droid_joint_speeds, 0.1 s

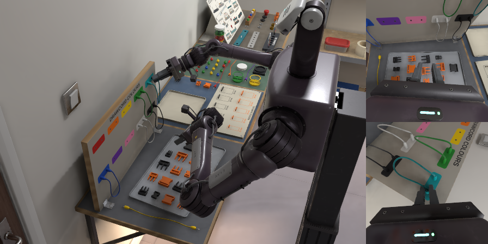R joints 18 54 -11 83 -42 11 -70, 644 -340 283, 76 54 -36, 2 54 84, 10. L joints 38 12 -75 101 -24 -81 90, 452 -112 181, 63 -14 -76, -22 -98 0, 24. Torso joints 861. Base. Camera 22 1070 1276, 26 -74 -63, -94 -33 0

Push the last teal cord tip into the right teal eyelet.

[0.06, -0.02, -0.04, -0.05, -0.01, -0.01, -0.02, 1.00, 0.00, 0.00, 0.00, 0.00, 0.00, 0.00, 0.00, 0.78, 0.000, 0.000, 0.000, 0.00]
